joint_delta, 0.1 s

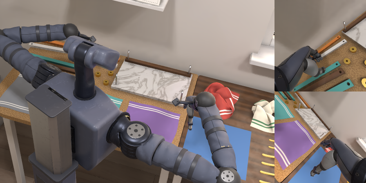R joints 95 83 -81 133 -86 63 -170, 405 -245 932, 0 0 -100, 74 67 0, 96, tips 15 -12 123, 21 106 124, 4 106 125, -13 107 122, -28 104 102. L joints 52 92 -49 131 59 -75 65, 437 400 884, 0 0 -100, -93 -37 0, 26, tips 15 -26 125, 21 -68 125, 4 -68 126, -13 -68 121, -27 -70 109. Torso joints 561. Base. Camera -675 -733 2144, 59 42 -69, 63 -77 8

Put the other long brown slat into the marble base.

R500500500501499500501500 L483615466512537609480501t500500500i500500500m499499500r500500500l500500500
